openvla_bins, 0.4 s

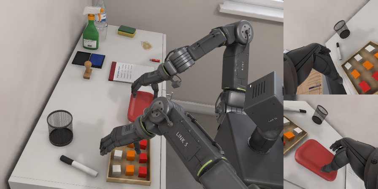R 12 7 1020, -15 75 65, -98 -18 -2, 63, tips 13 2 105, 17 78 106, 4 78 105, -11 78 102, -23 79 90. L -58 157 779, -13 76 64, 99 15 3, 81, tips 13 10 103, 18 -89 104, 3 -90 105, -11 -90 102, -24 -88 86. Camera 1531, 14 -75 -64

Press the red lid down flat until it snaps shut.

125 143 139 129 127 127 195 128 120 127 128 130 127 128 129 128 128 128 128 128 128 128 128 128 128 128 128 128 255 128 128 128 128 128 128 128 128 128 128 128 128 128 128 128
